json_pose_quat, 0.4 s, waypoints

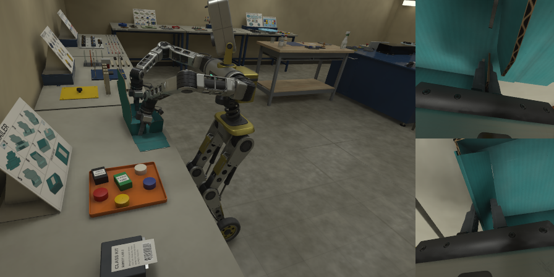R 487 -241 57, 7 -5 -100, -6 100 -5, 23. L 509 1 17, 29 0 -96, 0 100 0, 2. Base. Camera 705 1223 708, -38 -78 -50, -92 39 9
{"right": {"position": [0.487, -0.241, 0.057], "rotation": [0.033, -0.029, 0.999, -0.025], "gripper": 0.023}, "left": {"position": [0.509, 0.001, 0.017], "rotation": [0.147, -0.002, 0.989, 0.001], "gripper": 0.002}, "base": [0.000, 0.000, 0.000]}

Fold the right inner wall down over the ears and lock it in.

{"right": {"position": [0.488, -0.235, 0.042], "rotation": [0.104, -0.035, 0.994, -0.019], "gripper": 0.038}, "left": {"position": [0.510, 0.000, 0.006], "rotation": [0.145, 0.002, 0.989, -0.001], "gripper": 0.003}}
